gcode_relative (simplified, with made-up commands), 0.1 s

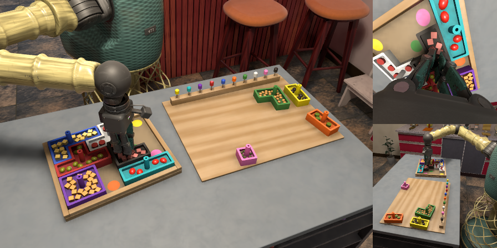R 591 -456 87, 0 -1 -100, 51 -86 1, 11. Base. Camera 1127 -778 748, -49 53 -69, 73 69 2

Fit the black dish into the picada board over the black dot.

G91 G1 X0.0 Y0.1 Z-2.2 A0.0 B0.0 C0.0 S6.1
